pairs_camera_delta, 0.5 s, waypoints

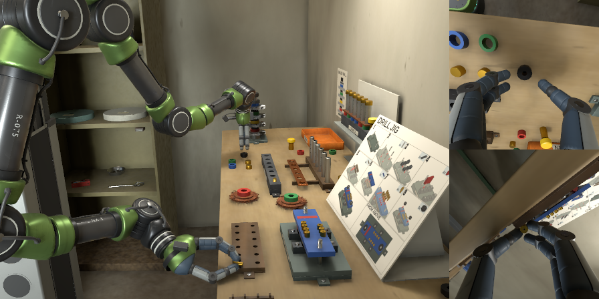R 19 250 916, 99 15 -4, 14 -76 63, 3, tips 0 -11 145, 12 12 147, -12 6 145. L 81 -23 1711, 5 96 29, 0 -29 96, 45, tips 0 32 145, 12 -31 147, -12 -31 147. Base. Camera 531, -4 -96 -29

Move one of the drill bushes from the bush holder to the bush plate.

R: position x=-1 y=-12 z=-3 rotation rx=+0.1 ry=+0.5 rz=+0.1 grip=-3 thumb thumb_x=+0 thumb_y=+4 thumb_z=-1 index index_x=+0 index_y=-6 index_z=-2 middle middle_x=+0 middle_y=-1 middle_z=+0 | L: position x=+0 y=+0 z=+0 rotation rx=+0.0 ry=+0.5 rz=+0.1 grip=-1 thumb thumb_x=+0 thumb_y=+0 thumb_z=+0 index index_x=+0 index_y=+0 index_z=+0 middle middle_x=+0 middle_y=+0 middle_z=+0 | base forward=+0 left=+0 turn_left=+0.0
